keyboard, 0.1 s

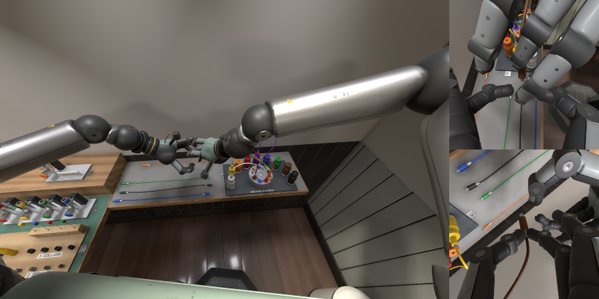R -78 432 378, -48 74 47, -80 -59 11, 0, tips 0 -7 143, 23 48 152, 0 10 147, -23 46 149. L -116 455 373, 75 64 14, 11 9 -99, 26, tips 0 22 129, 23 -98 133, 0 -21 131, -23 -102 130. Base. Camera 1513, 0 72 69, 100 0 0

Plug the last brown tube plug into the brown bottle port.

R> d14 r6 s3 q2 l1 L> a14 s1 i3 e3 j2 x1
